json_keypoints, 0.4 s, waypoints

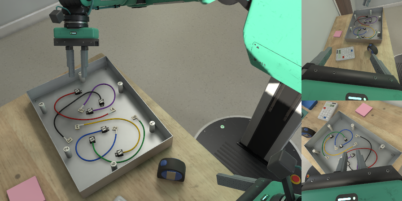R 528 -420 148, 48 46 -74, 64 -77 -6, 24. L 597 56 256, 17 -81 -56, -92 7 -38, 110. Camera 789 118 748, -44 -43 -79, -70 71 0
{"right": {"points": [470.4, -475.2, 236.8, 514.3, -402.9, 148.8, 542.5, -436.7, 146.2]}, "left": {"points": [576.9, 153.8, 323.1, 537.3, 60.9, 231.2, 657.2, 51.9, 280.7]}}

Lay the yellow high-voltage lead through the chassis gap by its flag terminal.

{"right": {"points": [572.5, -422.8, 170.2, 582.4, -366.2, 62.5, 620.2, -388.9, 63.1]}, "left": {"points": [577.0, 153.5, 322.8, 537.4, 60.5, 231.0, 657.3, 51.5, 280.6]}}
